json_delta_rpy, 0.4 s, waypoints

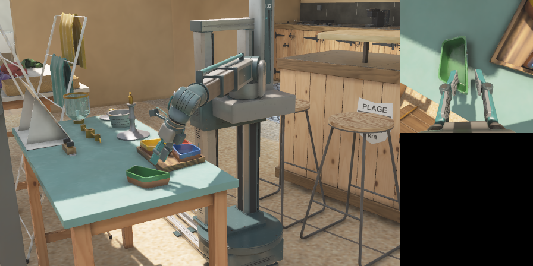R 467 -612 864, -39 -28 -88, -47 88 -8, 34. Base. Camera 1823 -1164 1368, -85 44 -28, 47 88 -3

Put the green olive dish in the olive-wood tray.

{"arm": {"position": {"x": -22.2, "y": -15.7, "z": -46.8}, "rotation": {"roll": 0.4, "pitch": -0.3, "yaw": 0.0}}, "base": {"forward": -0.2, "left": 0.0, "turn_left": 0.0}}
